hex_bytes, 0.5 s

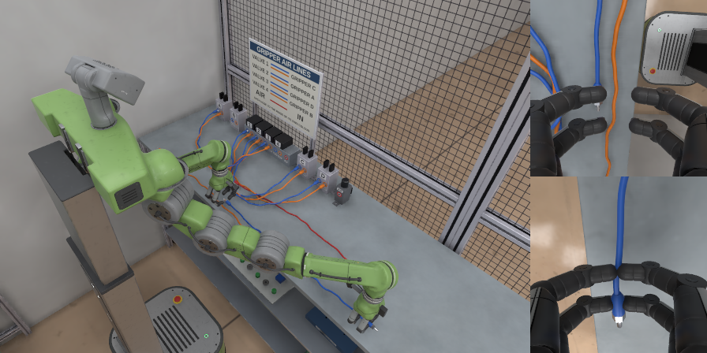R 315 1175 604, 0 100 0, 73 0 68, 0, tips 18 -8 129, 18 6 129, -18 10 128, -18 -12 129. L -163 1160 1114, 0 100 0, -73 0 -68, 22, tips 18 19 131, 18 -19 131, -18 -19 131, -18 19 131. Base. Camera 1217, 0 68 73, 100 -1 0

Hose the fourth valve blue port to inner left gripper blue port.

800800800800800800FFF800800800800800800800800800800800800800800800800800800D2D800800800800800800800800800800800800829749800
